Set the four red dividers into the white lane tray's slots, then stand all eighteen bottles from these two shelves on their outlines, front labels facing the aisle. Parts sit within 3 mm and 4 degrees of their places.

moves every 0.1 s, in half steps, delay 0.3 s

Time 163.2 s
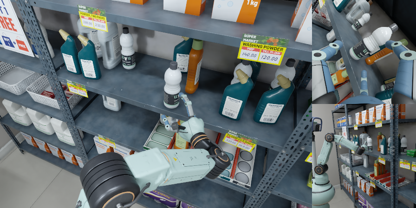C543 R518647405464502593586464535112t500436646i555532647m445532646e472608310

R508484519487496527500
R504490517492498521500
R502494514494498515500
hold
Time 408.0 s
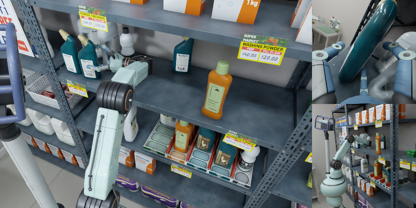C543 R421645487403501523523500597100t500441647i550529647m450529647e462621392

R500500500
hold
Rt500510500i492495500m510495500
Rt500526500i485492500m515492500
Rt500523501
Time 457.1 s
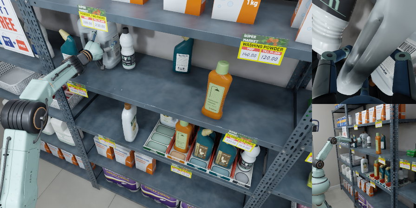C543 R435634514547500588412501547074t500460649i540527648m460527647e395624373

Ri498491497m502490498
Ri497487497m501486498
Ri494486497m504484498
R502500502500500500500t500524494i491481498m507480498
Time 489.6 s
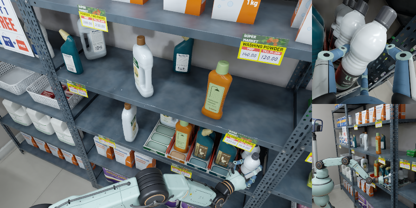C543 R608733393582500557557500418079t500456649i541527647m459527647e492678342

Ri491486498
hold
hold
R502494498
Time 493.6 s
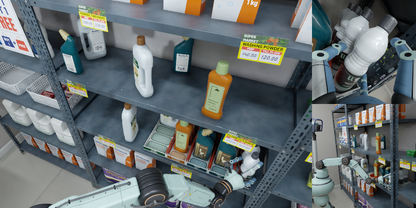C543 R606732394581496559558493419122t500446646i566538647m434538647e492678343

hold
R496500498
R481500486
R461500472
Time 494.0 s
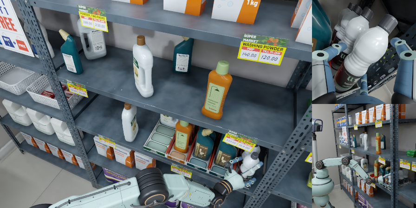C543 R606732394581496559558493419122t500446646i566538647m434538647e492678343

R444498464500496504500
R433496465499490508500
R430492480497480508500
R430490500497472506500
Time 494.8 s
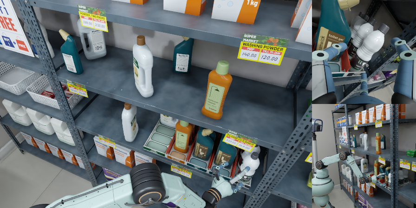C543 R588731387574501567567495426122t500446646i566538647m434538646e489662337

R447488526500462500500
R447488528500460500500
R448488533500462502500
R451488539498464502500
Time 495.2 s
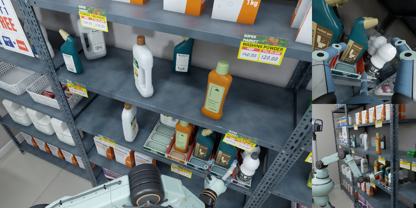C543 R574729392555502584584496445122t500446646i566538647m434538646e488659334

R465490548493472505500
R480492552491480507500
R495496548495490506500
R506500541
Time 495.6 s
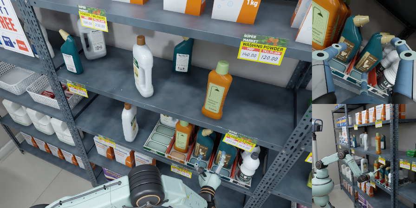C543 R561726400527503596596497474122t500446646i566538647m434538646e488659334

R510500539
R510500537
R508500537
R508500537500500500500
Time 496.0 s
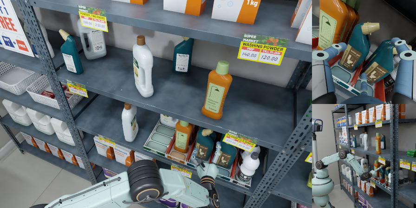C543 R559725411518508598598500482122t500446646i566538647m434538646e487659339

R508500535
R507500531
R504500517
hold
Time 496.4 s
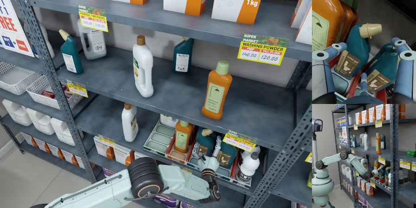C543 R561725419517508598598500483122t500446646i566538647m434538646e487663343

hold
hold
hold
hold
hold
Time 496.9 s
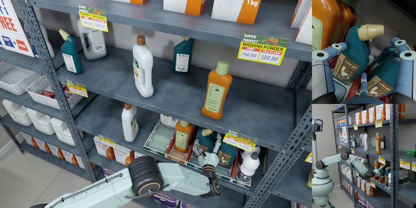C543 R562725423518508598598500482122t500446646i566538647m434538646e487664345

hold
hold
R500502500
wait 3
R498500502
R494500503
R494500503
R494500503
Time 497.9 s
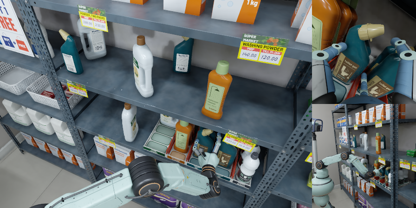C543 R562726423518508598598500482122t500446646i566538647m434538646e487664345

R496500504
R496500502
hold
Rm500499501
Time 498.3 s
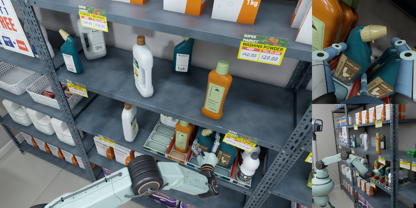C543 R560726424518508598598500482122t500446646i566538647m434538646e487664345

Rm500497501
Rm501496501
R504500498m501495501
R508500497m502495501
R506500497
Rm501500500
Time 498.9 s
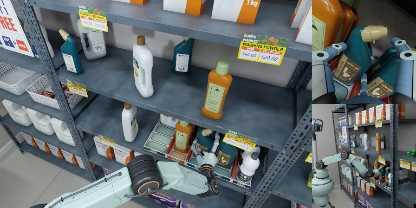C543 R560726424518508598598499482122t500446646i566538647m434538647e486663345

Rm500502499
Rm499503499
Rt500499500
Rm499502500
R498500502
R494500503
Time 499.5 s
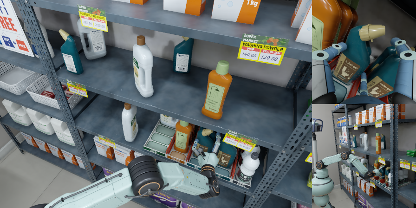C543 R561726423518508598598500482121t500446646i566538647m434537647e487664345

R494500503
R496500502
hold
Rm501498500
Rm501497500
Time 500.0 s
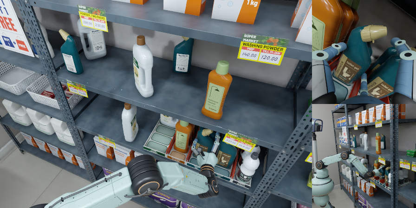C543 R560726424518508598598500482123t500445646i566538647m433539647e487663345

hold
Rm501496500
hold
R498500502m501496501
R496500504
R496500504m501497502
Rm502498503
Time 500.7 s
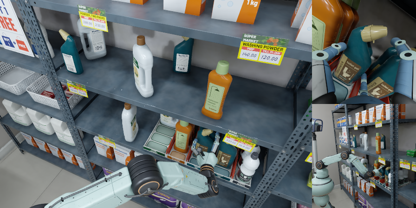C543 R560726424518508598598499482122t500445646i566538647m434538646e487663345

R498500502
hold
Rm502498500
Rm500500498
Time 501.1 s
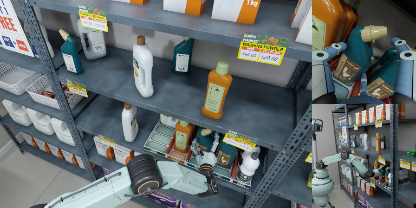C543 R559726424518508598598499482123t500445646i566538647m434538648e486663346

Rm496502496
R504500498m495503495
R511500493m497502497
R513500491m501500500
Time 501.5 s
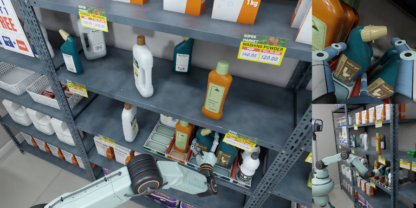C543 R559726424518508598598500482122t500445646i566538647m434538647e486663346

Rm503499502
Rm503498503
Rt500501500
hold
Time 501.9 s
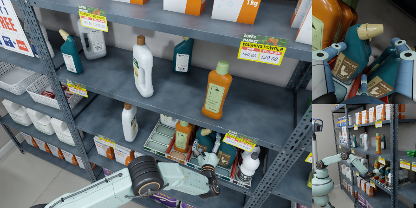C543 R561726423518508598598500482124t500445646i566538647m431540644e487664345

R497498488t500493500i490494500m511493500
R490498465500498500500
R473490453502496500500i490495500m510494500
R451476454502490500500t500497500i491495500
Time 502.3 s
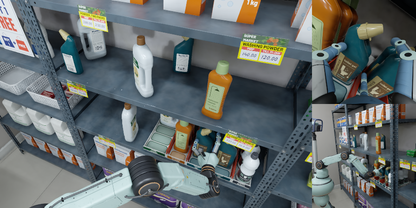C543 R561726423518508598598500482122t500445646i566538647m434538647e487664345

R431462464502484498500i496498500m505498500
R418454477500482498500t500495500i496498500m504498500
R409450486500478500500t500499500i499499500m501499500
R405446490502476500500t500510501i487492500m512493501
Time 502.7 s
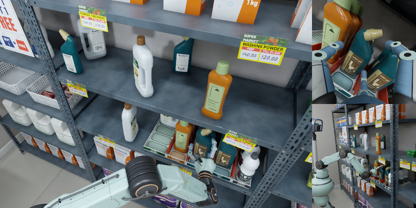C543 R553722414513507599599500487108t500438646i553531647m445531647e486658341

R406448492502478500500t500506500i499499500m502499500
R406446494500478500500t500509500i491495500m510494500
R406446496500476500500t500499499i505503499m496502499
R406446496502476500500t500499500
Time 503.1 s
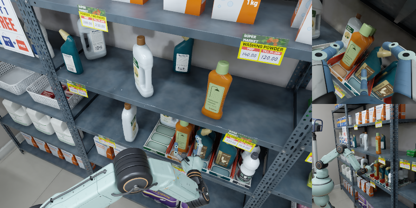C543 R533711410498506600600499502096t500441647i546527647m452527647e479644338

R406448494502476500500
R406448494500476500500
R406448494500476500500i501501500m499501500
R406448494502478502500
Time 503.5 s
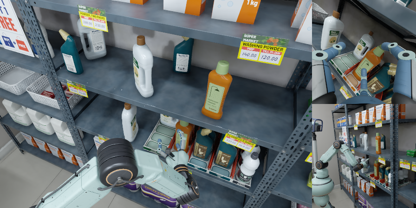C543 R512700409483506598598499517097t500442647i548528646m451528646e469631337

R408448496502478502500
R406446496502476500500
R406446494502476500500
R408446494502478500500
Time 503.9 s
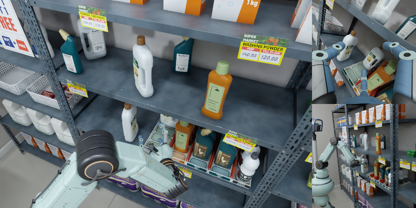C543 R491689407468505594595500532100t500442647i550529646m450529646e458621336

R408446496502478500500
R406448496502476500500
R406448494502476502500
R408448494500478502500
